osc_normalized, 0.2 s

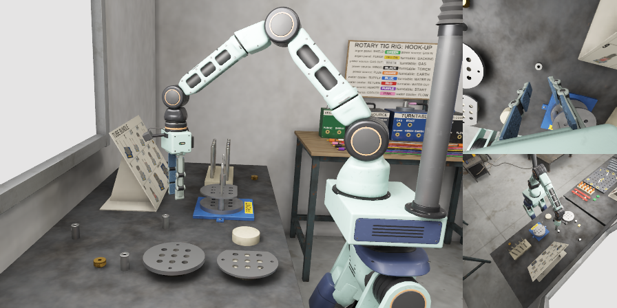R 544 -122 969, -1 1 -100, 50 -87 -1, 44. Base. Camera 372 1029 1360, 1 -97 -23, -100 -2 4

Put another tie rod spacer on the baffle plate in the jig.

[0.055, 0.047, -0.109, 0.000, 0.000, 0.000, 0.32, 0.000, 0.000, 0.000]
